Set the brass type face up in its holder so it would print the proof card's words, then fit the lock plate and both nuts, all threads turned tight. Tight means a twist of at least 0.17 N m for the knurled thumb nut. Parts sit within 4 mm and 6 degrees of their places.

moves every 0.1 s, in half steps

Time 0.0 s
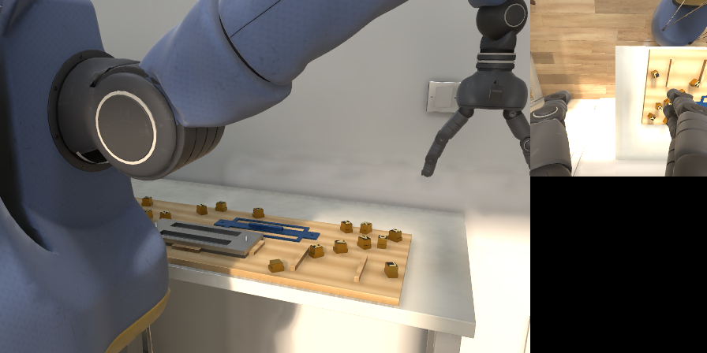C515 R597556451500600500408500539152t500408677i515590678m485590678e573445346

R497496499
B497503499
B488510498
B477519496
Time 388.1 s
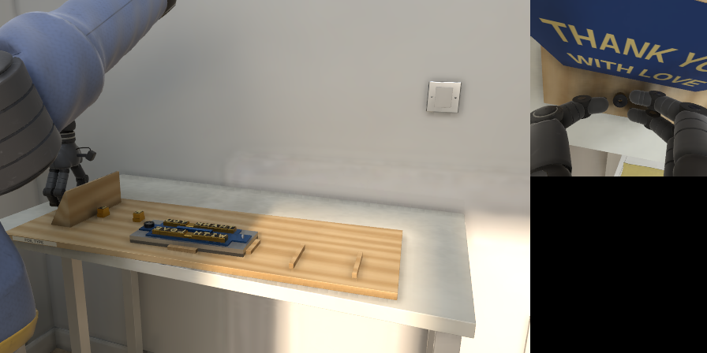C515 R360611559500600500484500401029t500474659i515525660m485525661e438474498

R501508497
R499504498
hold
hold
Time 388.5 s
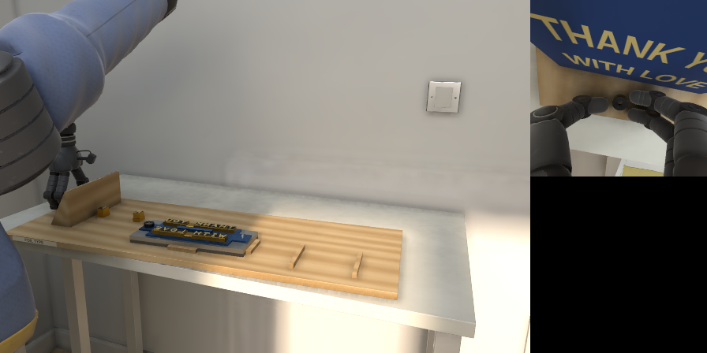C515 R360613559500600500484500401029t500474659i515525660m485525661e438475498

hold
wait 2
Rt500507500i500495500m500494500
R499496498500502500500
Ri500495500m500494500e497498499
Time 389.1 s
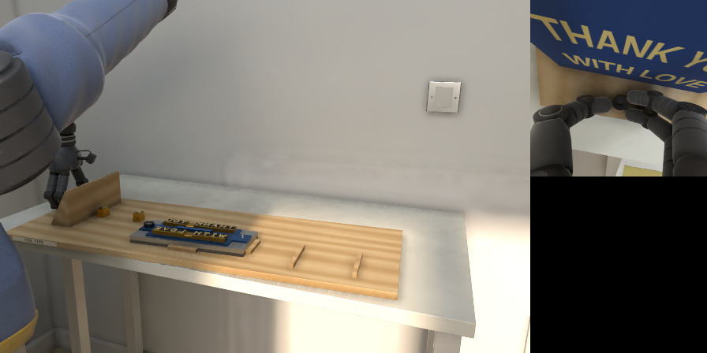C515 R360613559500600500484500401020t500479659i515522660m485521661e438475498

Rt500503500i500495500m500494500
Rt500502500i500495500m500494500
Rt500503500i500495500m500494500
Rt500499499i500499499m500498498
Rt500501498i500498498m500497497
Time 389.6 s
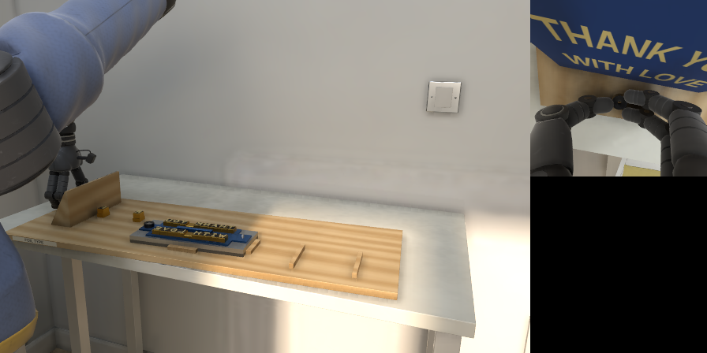C515 R360612559500600500483500401013t500480660i515517661m485516662e438474498

R499500498t500503497i500497498m500496497
R499498498500498500500t500504498
R499488498
R501474497
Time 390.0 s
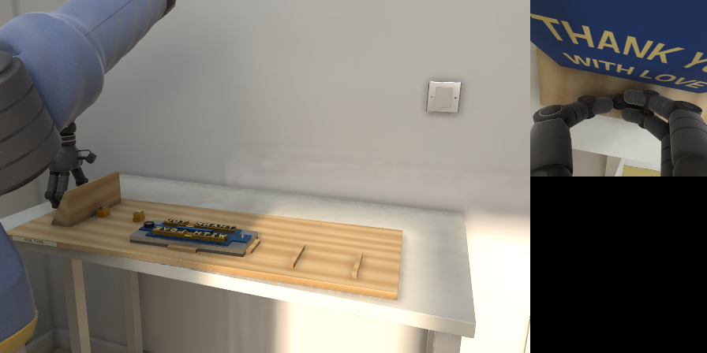C515 R360612559500600500484500401013t500480658i515517660m485515660e438474498

R502452496
R508432493500496500500
R523414484500486500500
R542406473500476500500
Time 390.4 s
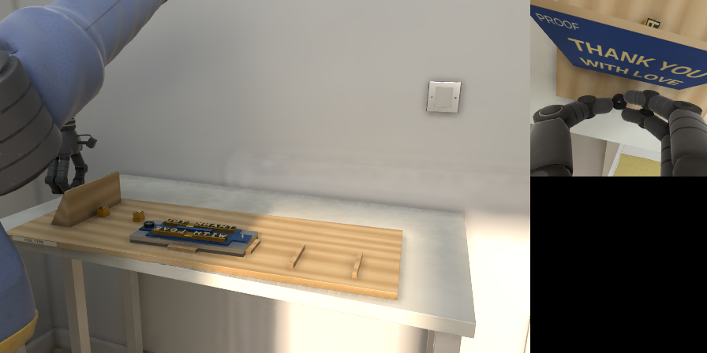C515 R363599557500600500489500401013t500480658i515517660m485515660e441465493

R569412463500466500500e556420449
R590428453497456499500e568422442
R608450443497446499500e582434439
R616472438497438499500e589446438
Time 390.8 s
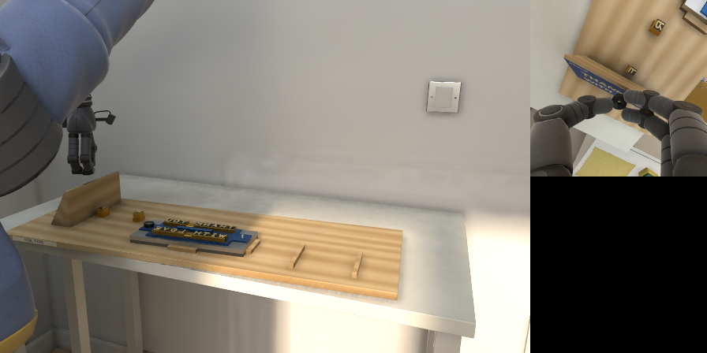C515 R381584548500600500520500402013t500480658i515517660m485515660e456448481

R621488437497436499500e588454436
R623496437497438499500e585460435
R620498436497438499500e581466433
R620498436499438498500e578468430
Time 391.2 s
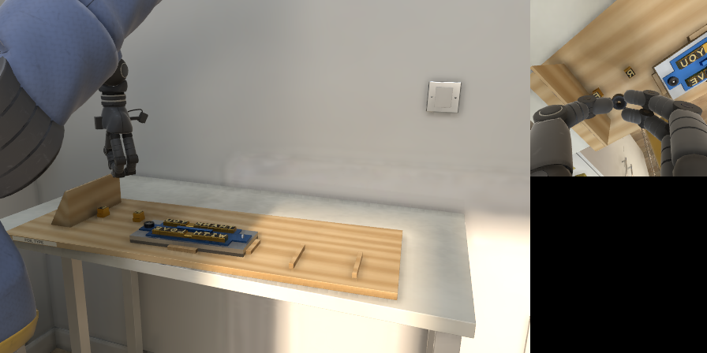C515 R407583535500600500563500422013t500480658i515517660m485515660e475438466

R618498437499438498500e572470429
R618498437497438499500e569472428
R618498437497438499500e567476424
R618496437499436498500e565480421
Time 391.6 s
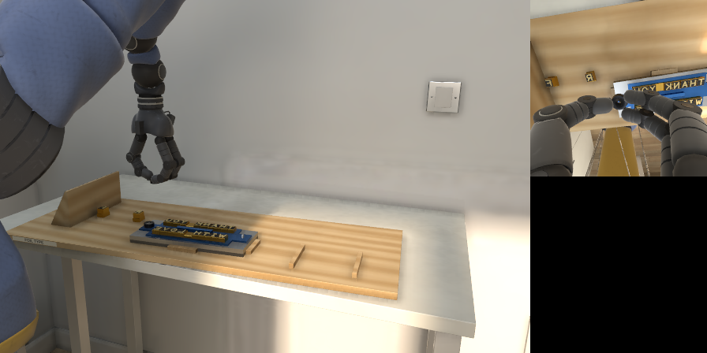C515 R433583522499600500591501458013t500480658i515517660m485515660e490431449

R618498437499436498500e561482421
R618498437499438498500e558484420
R618498437499438498500e555488420
R616502438499438498500e553494423
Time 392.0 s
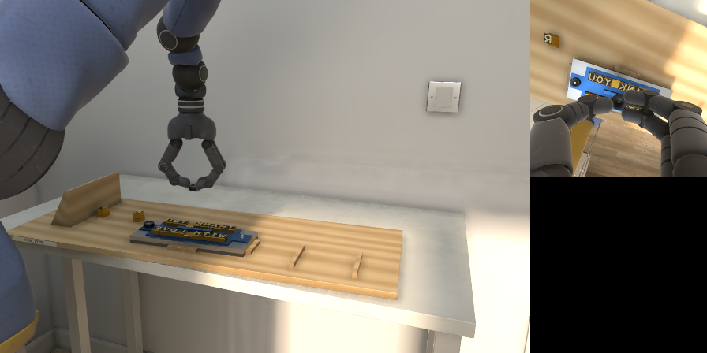C515 R459583508499600501600501504013t500480658i515517660m485515660e504428431

R610516442499442498500e554508434
R599530448499448498500e575540446
R577548458498458497500e598580462
R558560469498468497500e605606479
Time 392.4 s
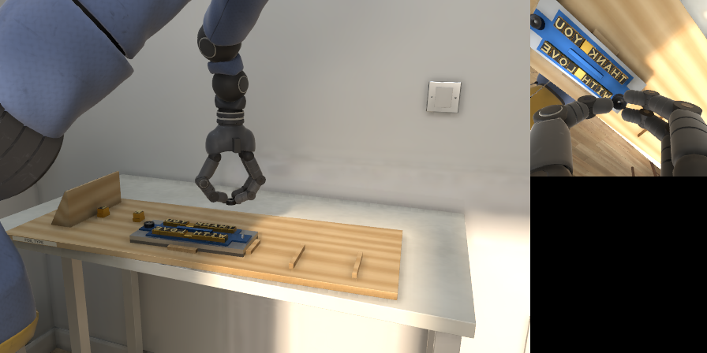C515 R481589497499600500591501541013t500480658i515517660m485515660e520435417

R535562480499480498500e583604496
R514554492e559582506
R501536497501498497500e535560510
R495518499e523542508
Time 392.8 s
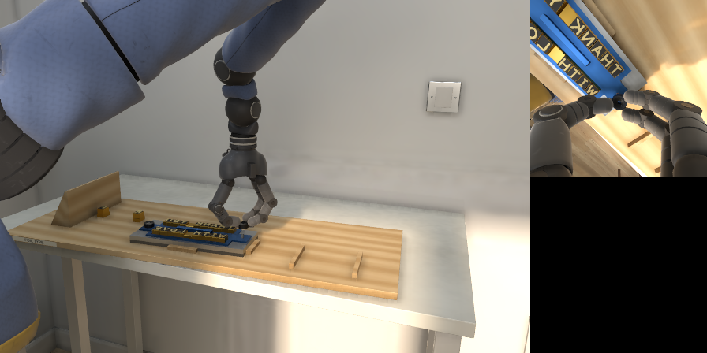C515 R486600495499600500587501549013t500480658i515517660m485515660e534453417

R496506498e513524502
hold
Ri500496498
R498498501
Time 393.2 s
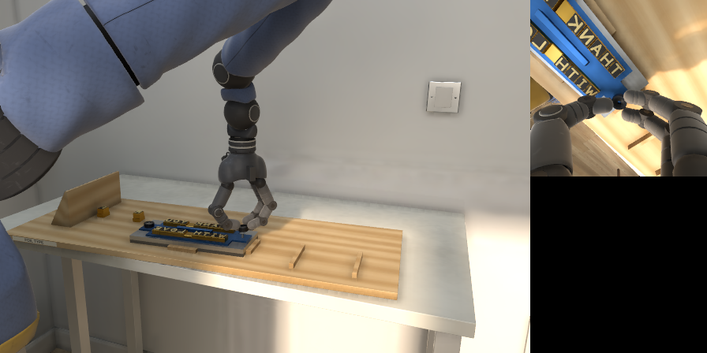C515 R486602495500600500587500550013t500480658i515517660m485515660e535455417

hold
R497498499t500502499i500497498m500498499
R495498499
hold
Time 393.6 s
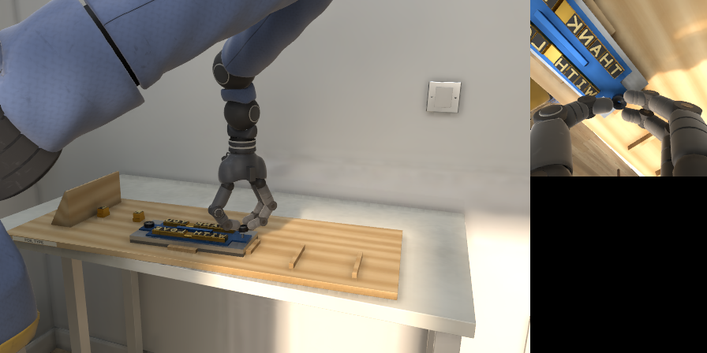C515 R486602495500600500587500550013t500480658i515517660m485515660e535455417

R496496500
hold
hold
hold
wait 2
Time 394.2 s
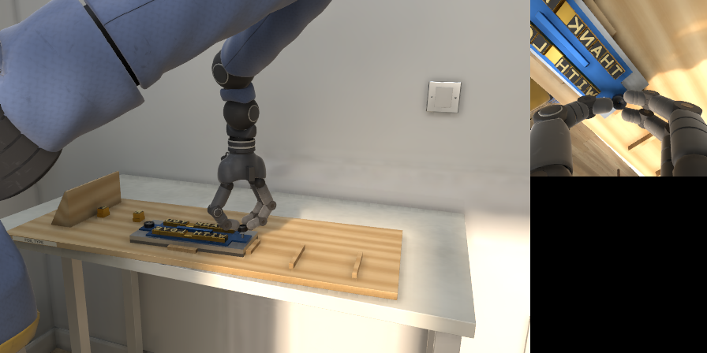C515 R486602495500600500587500550013t500480658i515517660m485515660e535455417

hold
hold
hold
hold
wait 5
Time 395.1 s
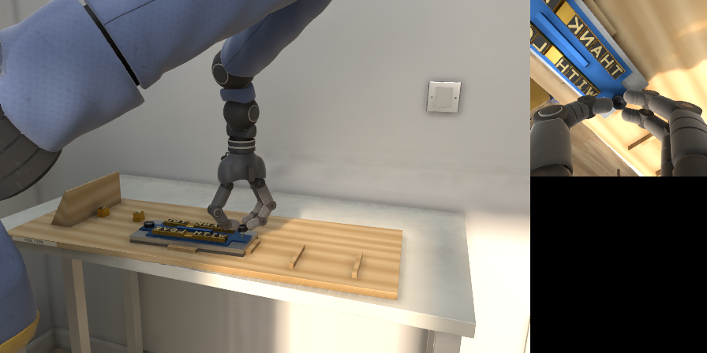C515 R486602495500600500587500550013t500480658i515517660m485515660e535455417

hold
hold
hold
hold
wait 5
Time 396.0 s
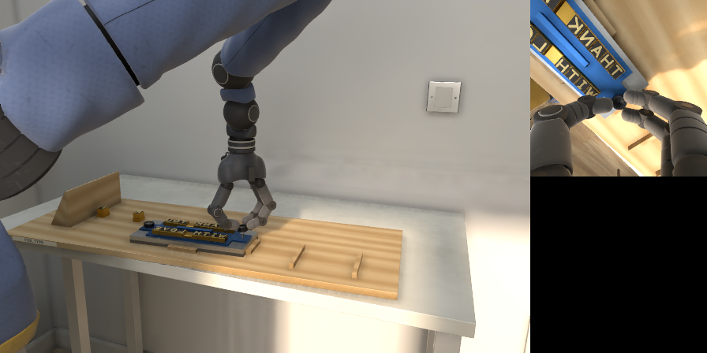C515 R486602495500600500587500550013t500480658i515517660m485515660e535455417

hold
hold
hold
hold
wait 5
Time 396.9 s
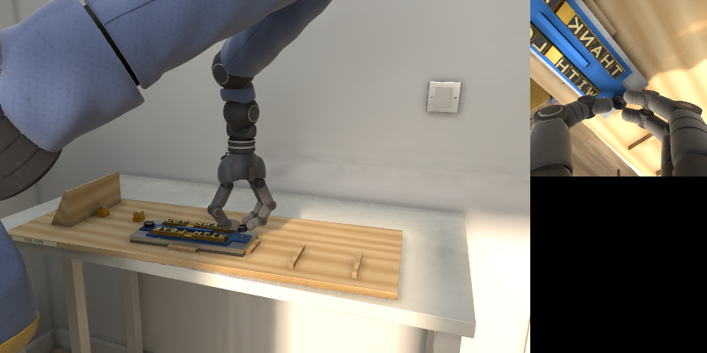C515 R486602495500600500587500550013t500480658i515517660m485515660e535455417

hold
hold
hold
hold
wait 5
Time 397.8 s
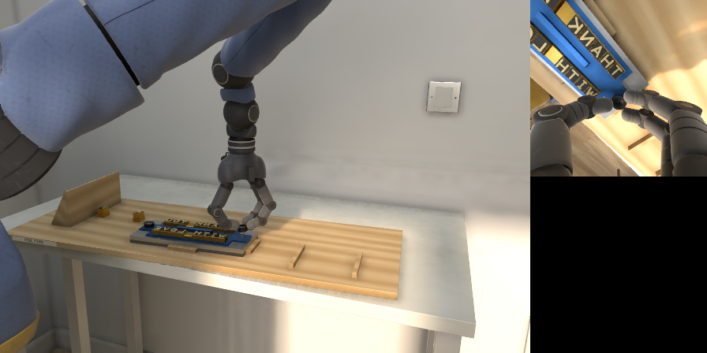C515 R486602495500600500587500550013t500480658i515517660m485515660e535455417

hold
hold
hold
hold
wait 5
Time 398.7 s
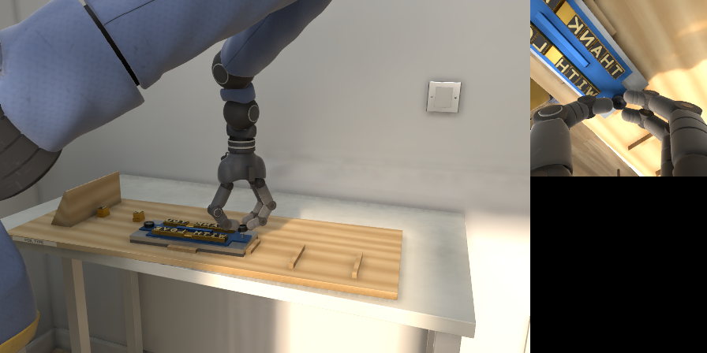C515 R486602495500600500587500550013t500480658i515517660m485515660e535455417

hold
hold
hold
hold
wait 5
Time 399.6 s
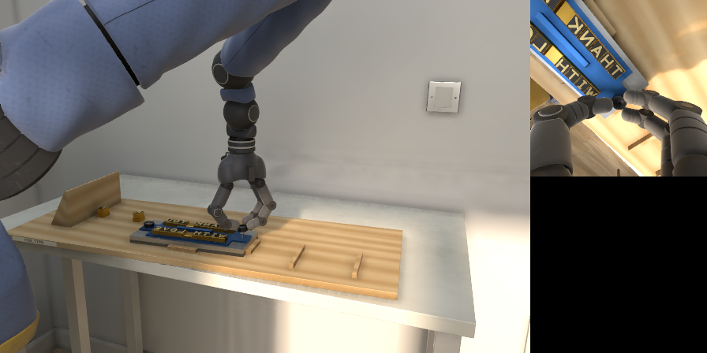C515 R486602495500600500587500550013t500480658i515517660m485515660e535455417

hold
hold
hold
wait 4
R499504498e510518501
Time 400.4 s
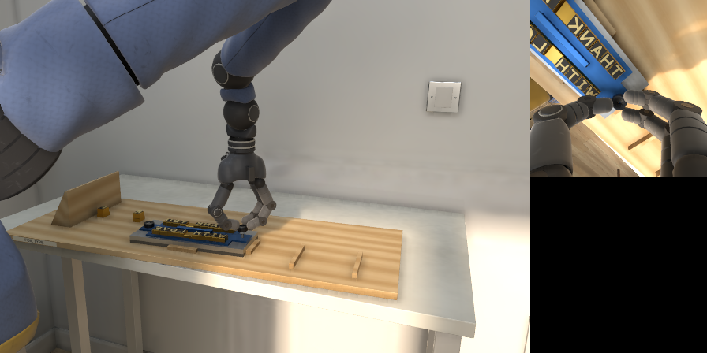C515 R486602495500600500587500550013t500480658i515517660m485515660e535455417

R498508497e515532503
R499508498e520534498
R497504499500500500500e518532499
R497502499e519530496
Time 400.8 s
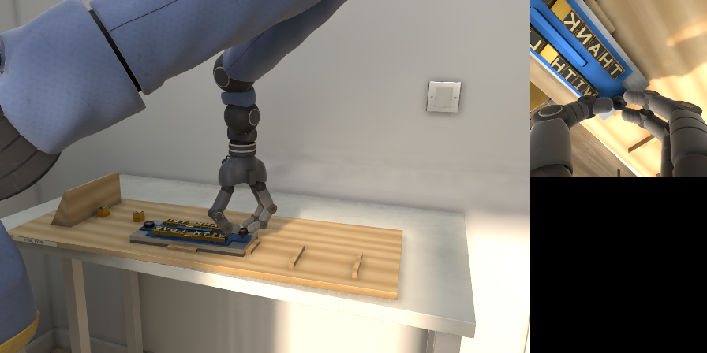C515 R486604495500600500587500549013t500480658i515517660m485515660e538460417

Re516526496
R499500498e516528496
R499498498e516528496
R498498497e515528494
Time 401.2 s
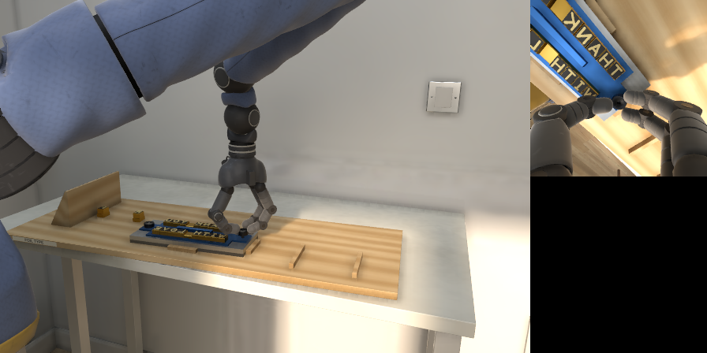C515 R486605495500600500587500549013t500480658i515516660m485515660e541465416

Re515526494
R496498498e514528496
R495496499e512524497
R494498501m500499500e507518500
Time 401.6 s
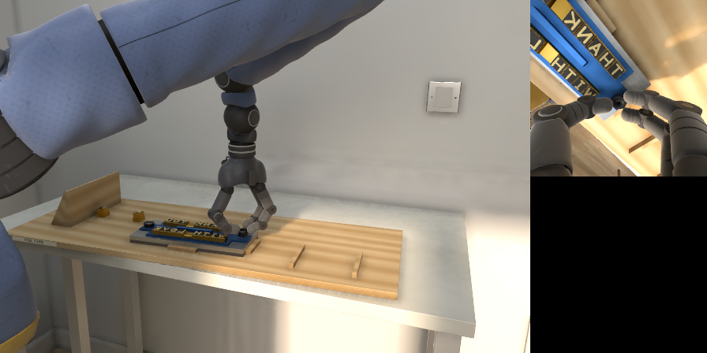C515 R486605494500600500587500549013t500480658i515516659m485515660e544470415

hold
R498498501
R500496500
R499498498
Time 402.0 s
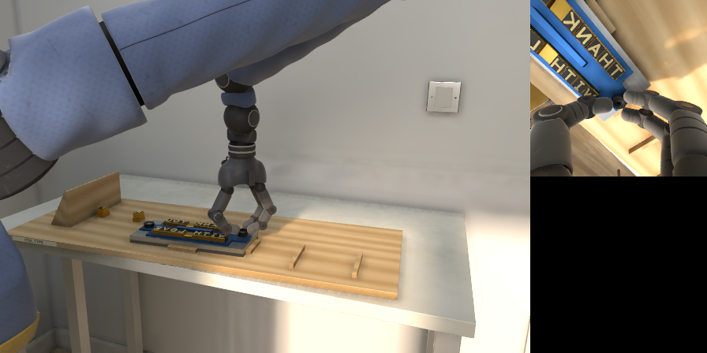C515 R486605495500600500587500549013t500480659i515517659m485515661e544471416

hold
R496500498
R497500499
Rt500503499i500496498m500497498
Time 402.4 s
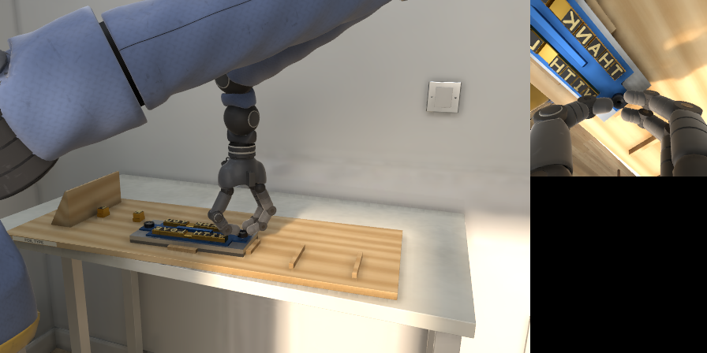C515 R486605495500600500587500549013t500480658i515517660m485514660e544471416

Rt500502500i500496499
Rt500503499
Ri500496498
Rm500498499
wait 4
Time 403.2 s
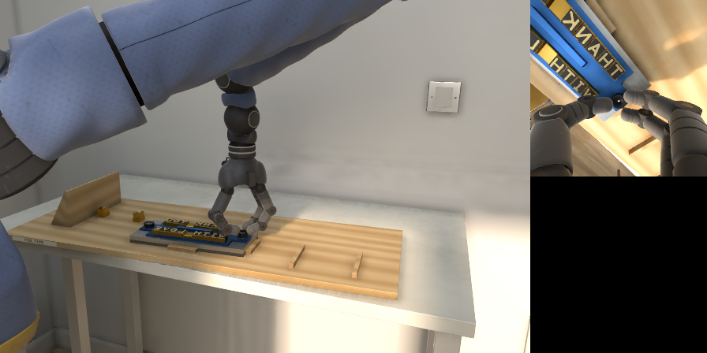C515 R486605495500600500587500549013t500480659i515517660m485514660e544471416

hold
hold
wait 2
R495500499
R495500499500504500500
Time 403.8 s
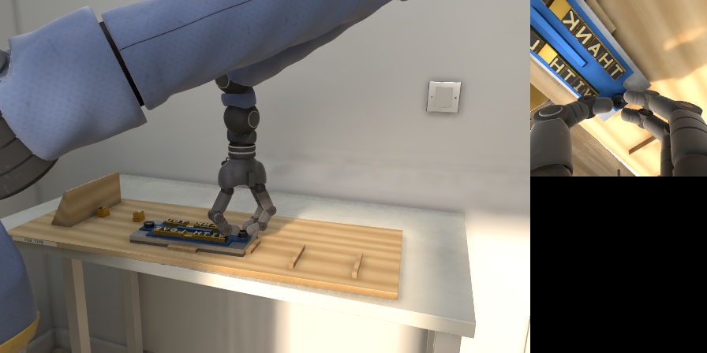C515 R486605495500600500587500549013t500480659i515517660m485514660e544471416

R495500499501520502500
R495500499500540504500m500497499
R496500500500564507500t500504499i500495498
R496500500499584510500e521528476
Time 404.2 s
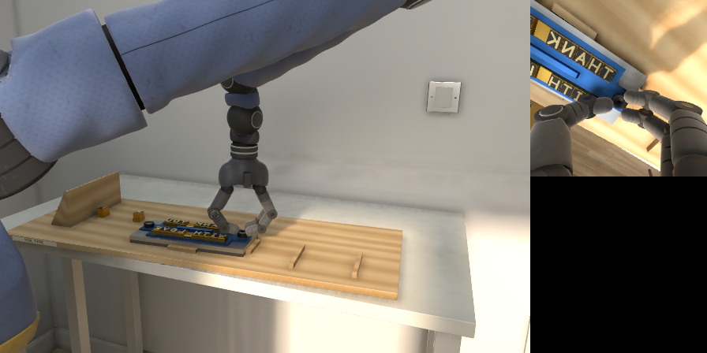C515 R486605495496600500599504515013t500481659i515517660m485514660e546474414

R496500500499592510500t500504498
R497500502497594511500
R497500502496596509500e518530478
R498502504494596506500
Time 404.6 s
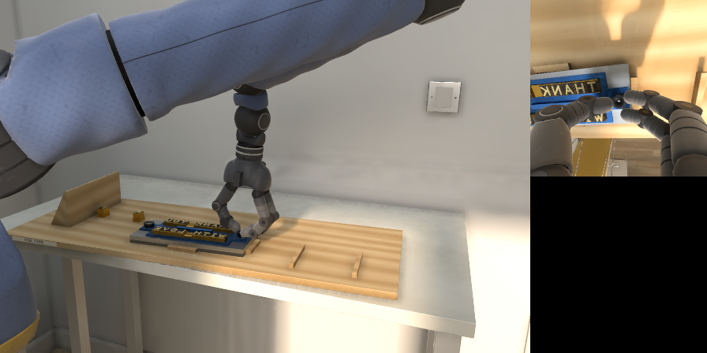C515 R486605495491600502585509449012t500480659i515517659m485514660e550479409

R498502504491594505500
R498500504491594505500e508520493
R499502503492594502500
R499502503492596502500
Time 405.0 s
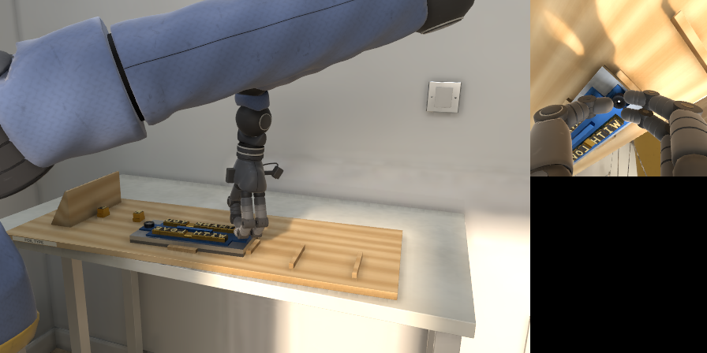C515 R486605495490599503533506406013t500480659i515517659m485515660e551482408

R499502503490596503500e507518496
R501502502490594503500
R501502502490594503500i500496499m500496498
R501502502492592502500e507518496
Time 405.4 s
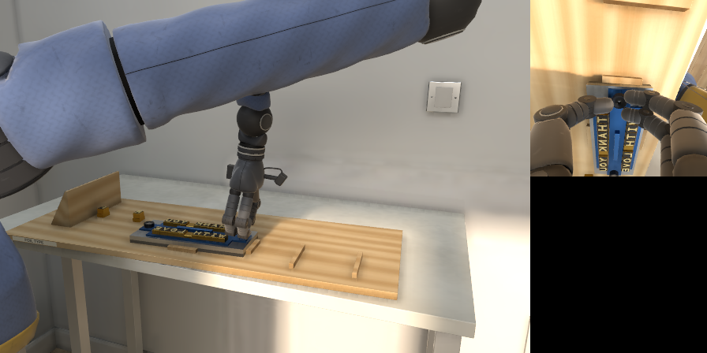C515 R486605495489599503465499406013t500481658i515517659m485515661e552485407

R502502499494576501500
R502502499494554501500
R502500499496530500500
hold
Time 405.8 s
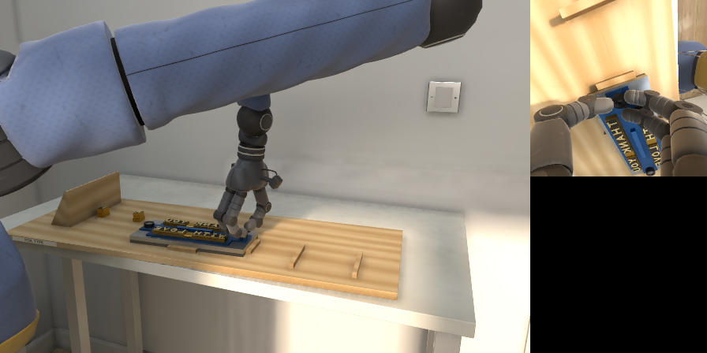C515 R486605495490599502436495423013t500481658i515517660m485515661e553487407

hold
hold
hold
Rm500494497
R500500500500508500500
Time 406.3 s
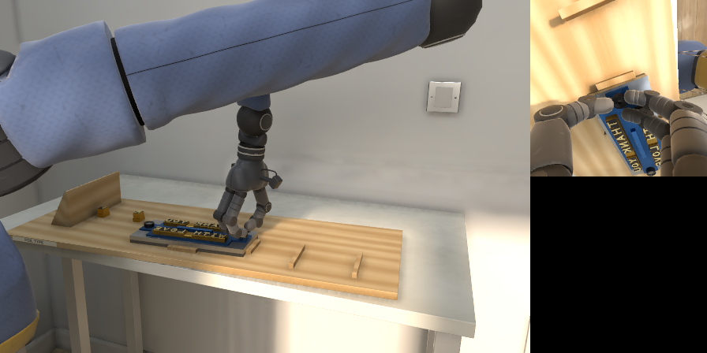C515 R486605495490599502436495423013t500481658i515517660m485515661e553487407

R502500499497540502500e503508494
R501502497494576501500
R501502497491594501500
R501502497490598503500e506516494
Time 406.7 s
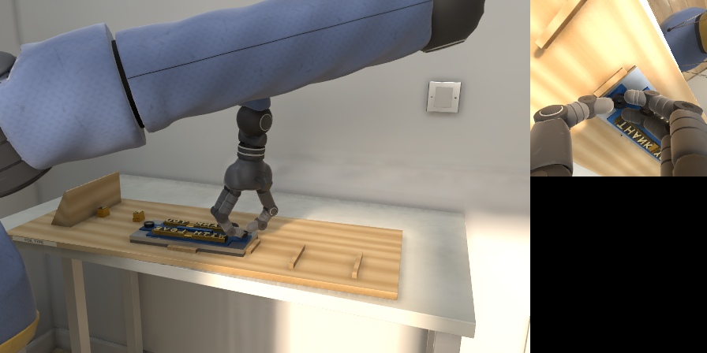C515 R486605495490599503409492460013t500481658i515517660m485516661e553489407

R500502496490600503500
R500500496490600503500
R500500496490598503500e506516494
R499502494490598503500
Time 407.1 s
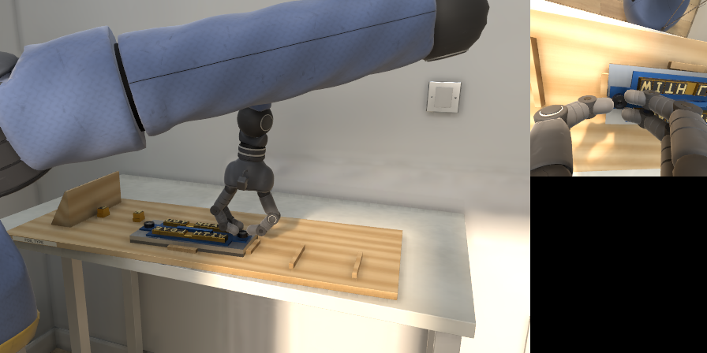C515 R486605495490599503403489523013t500481658i515517660m485516661e554491406

R497502495490598503500e502514499
R497500495489598504500
R497500495489598504500
R497500495489598502500e505514497
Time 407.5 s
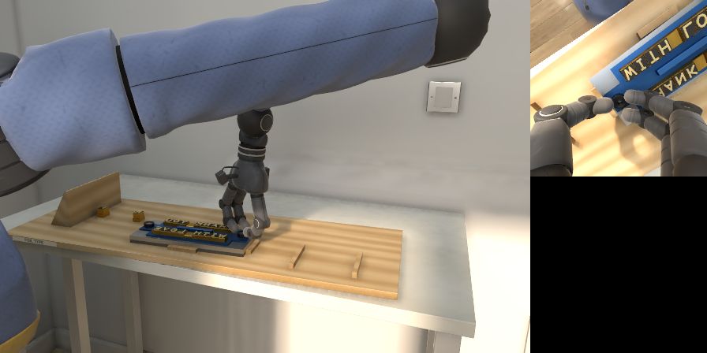C515 R486605495490599503450492586013t500481658i515517661m485515660e555494406

R495500496489598502500
R495500496490598503500e502512499
R495500496490598503500
R495500496492574502500
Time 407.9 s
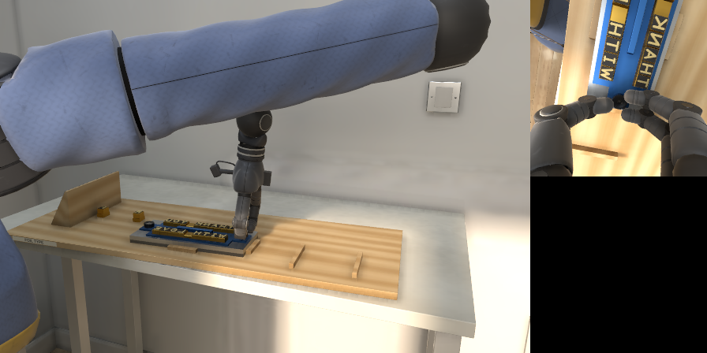C515 R486605495490599503519499598013t500481659i515517660m485515660e555495406

R495500496497536502500
hold
hold
hold
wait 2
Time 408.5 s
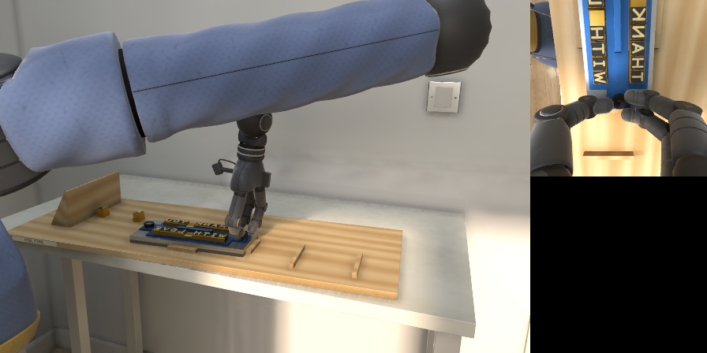C515 R486605495490599503535501594013t500481659i515517660m485515660e555496406

Rt500502499i500497498m500497498e497490499
R496500498500494500500t500501500i500499500m500499500e494478501
R496500498503466498500t500499500i500501500m500501500e492472502
R498500497505436497500t500497500i500503500m500503500
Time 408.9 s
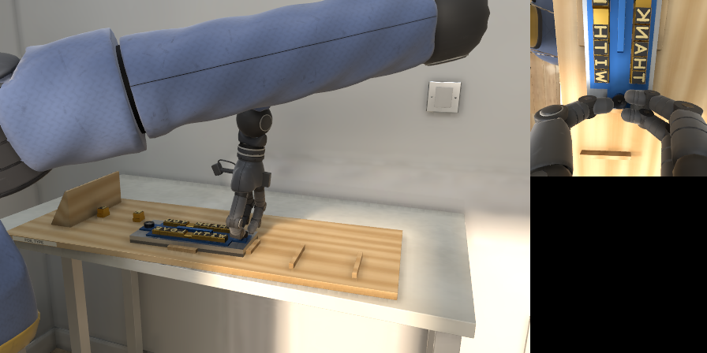C515 R486605495490599503525500597013t500481659i515518660m485515659e554491406

R498500497508416498500t500495500i500504500m500504500e497492499
R497500499508408498500m500504501
R498498501510404497500m500504501e499492498
R498498501511402498500
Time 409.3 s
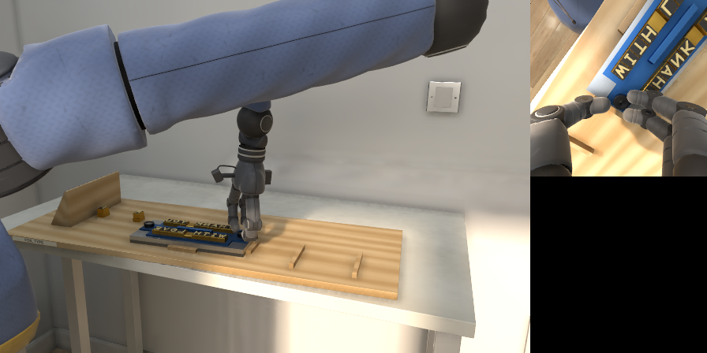C515 R487606494490599503461494592021t500476659i515522661m485519659e553489406

R498496501511400498500m500504501e498490497
R500498500510402497500m500502500
R498496501510404497500t500501500m500501500e495490503
R497498502510406497500t500501500e502504499
